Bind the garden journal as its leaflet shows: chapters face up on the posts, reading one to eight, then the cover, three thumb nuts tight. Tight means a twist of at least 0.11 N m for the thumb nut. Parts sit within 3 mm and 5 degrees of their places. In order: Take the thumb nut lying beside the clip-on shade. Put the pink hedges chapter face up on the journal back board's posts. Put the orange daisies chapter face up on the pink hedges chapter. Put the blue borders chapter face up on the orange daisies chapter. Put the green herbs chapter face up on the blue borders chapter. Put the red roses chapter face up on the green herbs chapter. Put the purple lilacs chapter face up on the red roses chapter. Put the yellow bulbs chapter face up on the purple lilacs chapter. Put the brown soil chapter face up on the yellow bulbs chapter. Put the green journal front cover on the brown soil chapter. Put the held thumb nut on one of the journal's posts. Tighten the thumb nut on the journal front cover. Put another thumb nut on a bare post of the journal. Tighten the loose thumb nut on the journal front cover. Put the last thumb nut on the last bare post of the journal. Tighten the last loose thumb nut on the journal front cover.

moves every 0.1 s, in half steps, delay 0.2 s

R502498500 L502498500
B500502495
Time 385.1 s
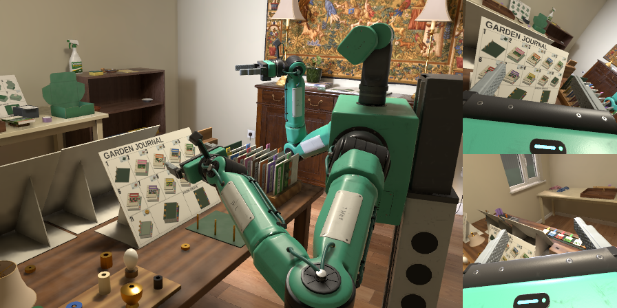C517 R505536639401507488488496599110e574620671 L472581514451507587581468549110e535598383

B499506481
B498511463
B497516449
B497519441
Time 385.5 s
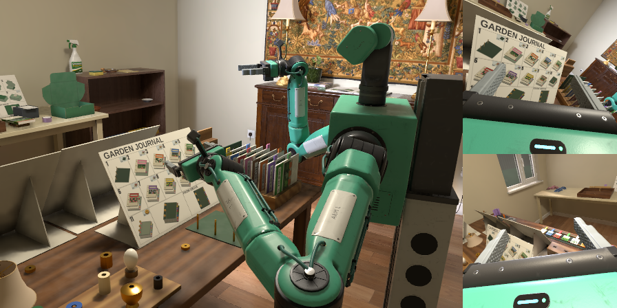C517 R510536642401508492491497600110e578620670 L471581518454507589583467546110e531598384

B497520439
B498518444
B498514455
B499509471
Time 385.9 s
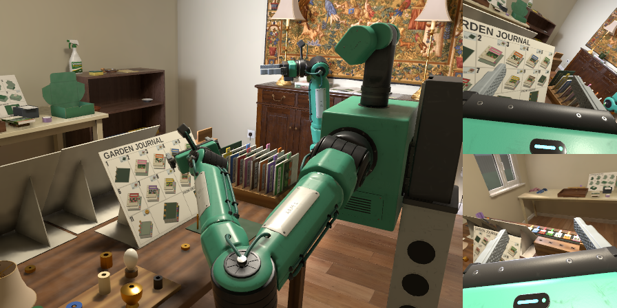C517 R530536649401507509509496600110e601620666 L471581533470507595590467531110e507598391

hold
hold
hold
hold
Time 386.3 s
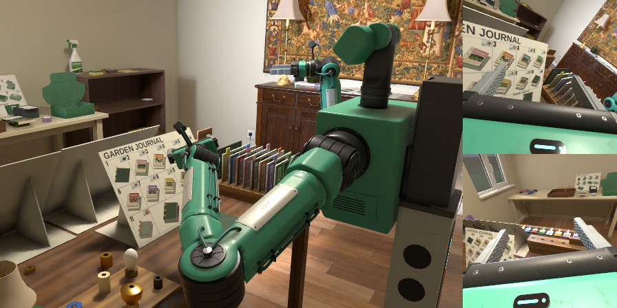C517 R538536651402507516516496599110e613620662 L471581540477507597591467524110e494598397

hold
hold
hold
L490504493496494494460
L477512484493488487460
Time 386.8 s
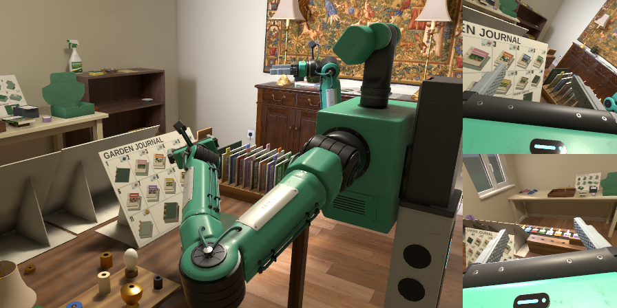C517 R538536651402507516516496599110e613620662 L471581540477507597591467524110e495598397

L458524473490480479460
L441534461486474471463
L433540457483468465500e502488494
L431542455481466462500e496490502
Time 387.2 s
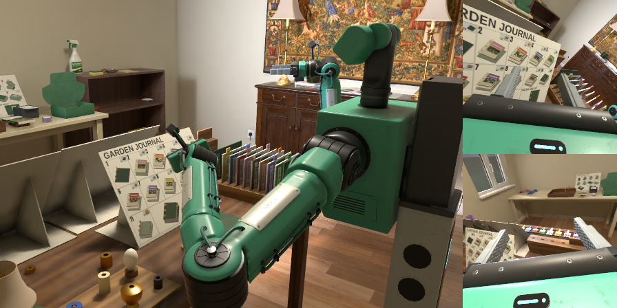C517 R538536651402507516516496599110e613620662 L464585536468516593583459536054e496597396

L429540454481466462500e490492505
L429542452479466462500e485496509
L433542453479466462500e481508517
L435540453481466464500e476518528
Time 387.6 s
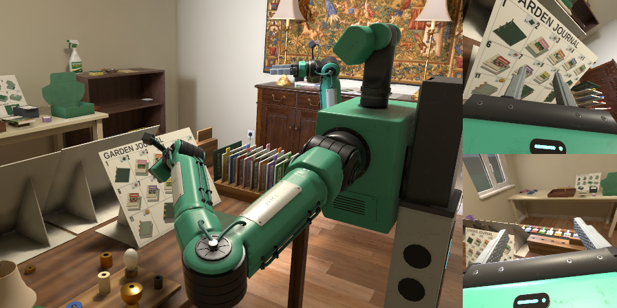C517 R538536651402507516516496599110e613620662 L447594526453540579557445561046e495594395

L435542453481466464500
L437542455481468462500
L437540455479468462500
L439538453479466462500
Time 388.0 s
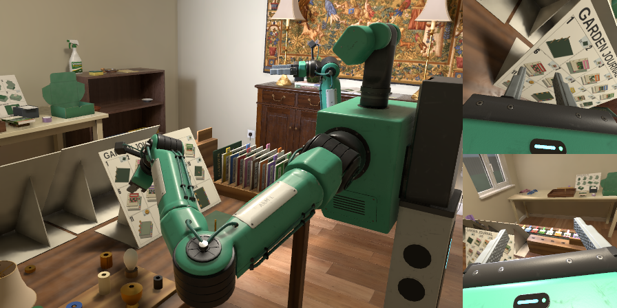C517 R538536651402507516516496599110e613620662 L434603517450561562527444578046e491596399

L439538453479466464500
L439538453481466464500
L439538453481466462500
L441536455479466464500
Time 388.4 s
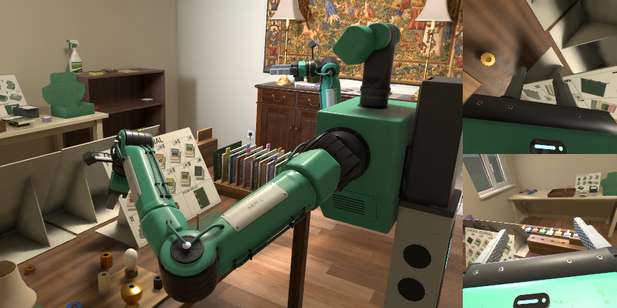C517 R538536651402508516516496599110e613620662 L420611507457582539491453588046e484601409

L441536455479466464500
L441536455479466464500
L443532456481468466500
L447528460482470469500
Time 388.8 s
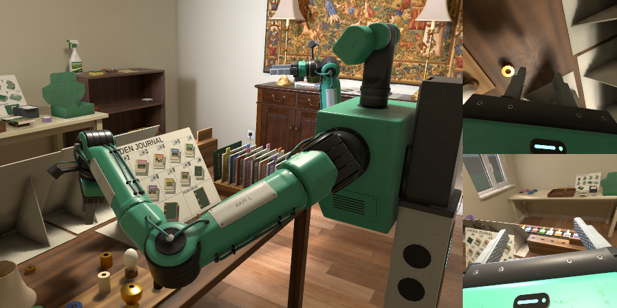C517 R538536651402508516516496599110e613620662 L405621495479597515453476585046e475603422

L462522469486476477500
L475514480489484485500e482478531
L489504489
L496498494
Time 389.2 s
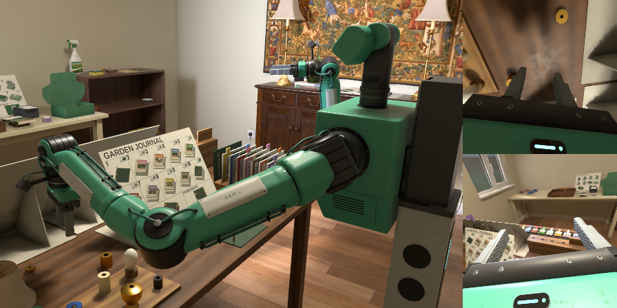C517 R538536651402508516516496599110e613620662 L395627488499600502434498575046e468602435

hold
hold
hold
hold
hold
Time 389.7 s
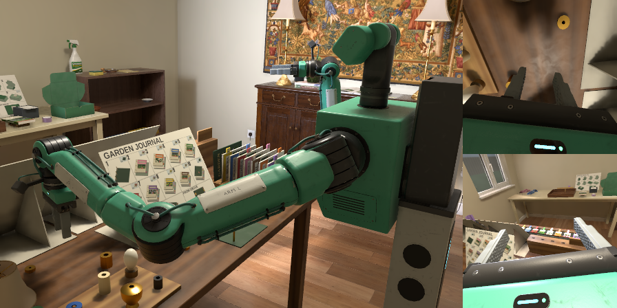C517 R538536651402507516516496599110e613620662 L393628487500600500433500574046e467599436

L504496500
hold
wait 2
L487510493
L467524487
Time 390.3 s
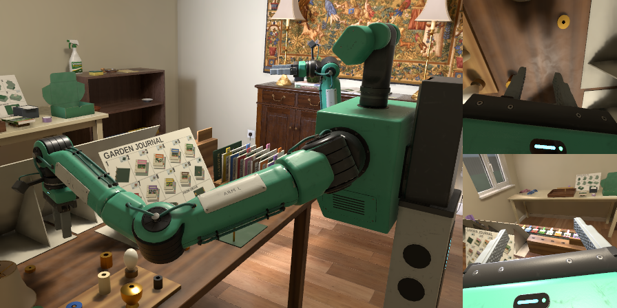C517 R538536651402507516516496599110e613620662 L394627487500600500433500574046e467599436

L445540480
L430552477
L432558477
L443552482
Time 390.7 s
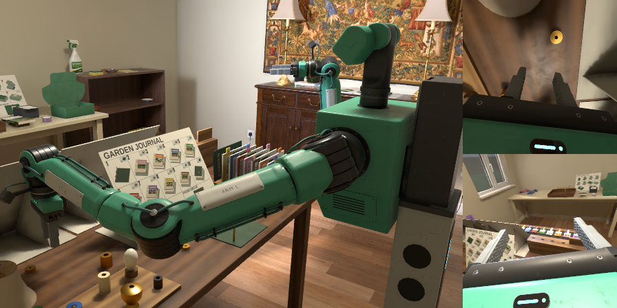C517 R538536651402507516516496599110e613620662 L384634483500600500433500574046e465599440

L463538485
L481522490
L492510495
L500502500
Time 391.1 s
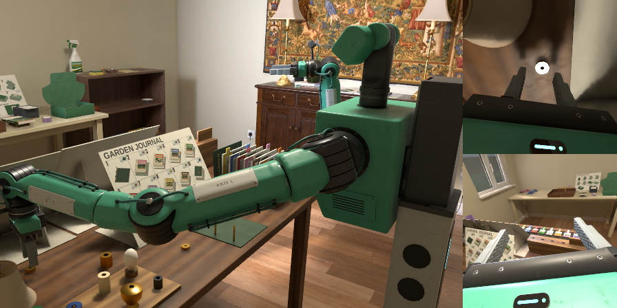C517 R538536651402508516516496599110e613620662 L373645480501600501433500574046e462597452

hold
hold
L502502500
L500508500
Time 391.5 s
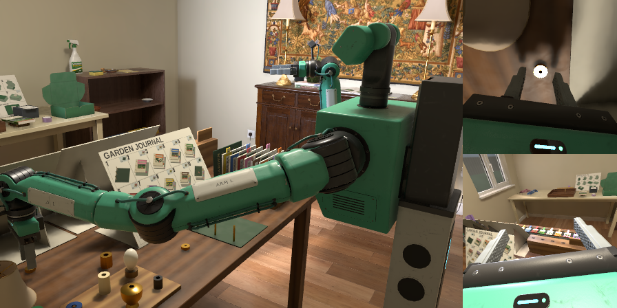C517 R538536651402507516516496599110e613620662 L373646479500600500433500574046e462597453

L500516500
L502520500
L504516500
L504508500
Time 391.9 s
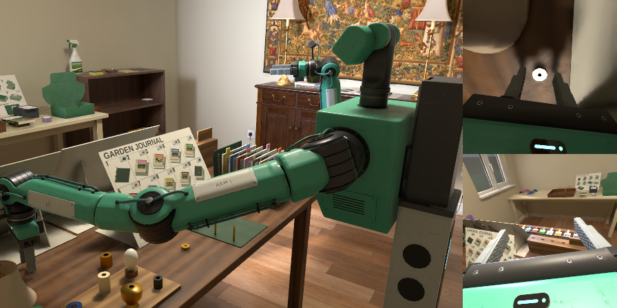C517 R538536651402507516516496599110e613620662 L372649479500600500433500574046e462598454

L502502500
L502500500
hold
L504498500500498500460
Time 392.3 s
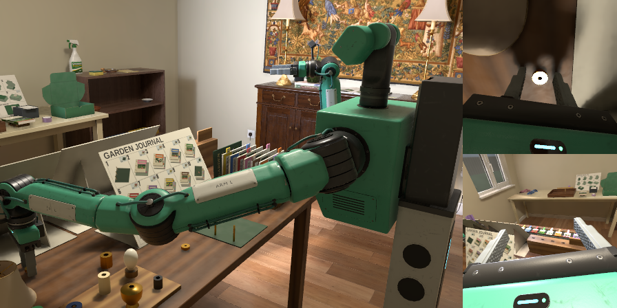C517 R538536651402507516516496599110e613620662 L372651480500600500433500574046e462599454

L504496500500498500460
L502496498500500500460
L502498498
L502496500
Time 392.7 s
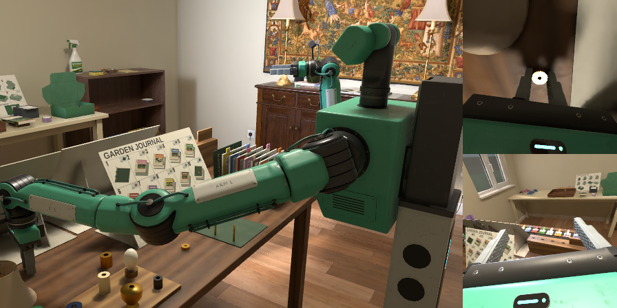C517 R538536651402507516516496599110e613620662 L372651480500600500432500574024e462599454

L502484500
L504470500
L504450500500498502500
L506436500500494504500
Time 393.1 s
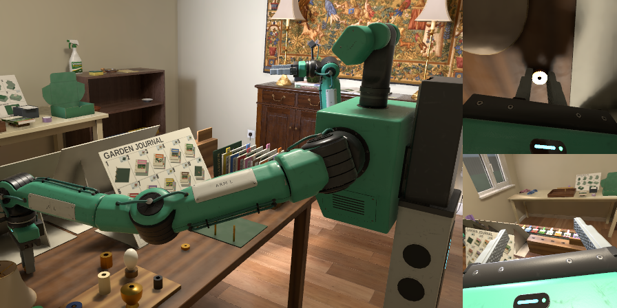C517 R538536651402507516516496599110e613620662 L372649479500600500433500574024e462599454

L510430499501484508500
L514432499503476510500
L520444500503474512500
L524454502505472514500
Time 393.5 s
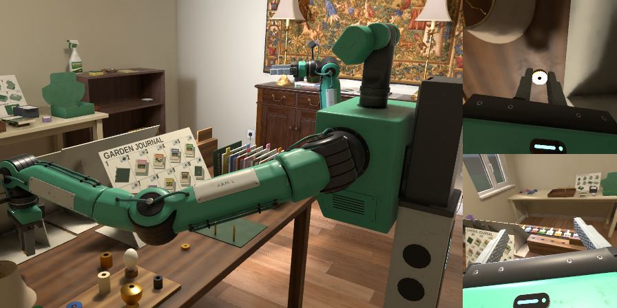C517 R538536651402507516516496599110e613620662 L373638480496600500428497570024e462596449

L530466504509470517500
L534474505511472517500e524512444
L538478505511472517500
L538478505513472515500
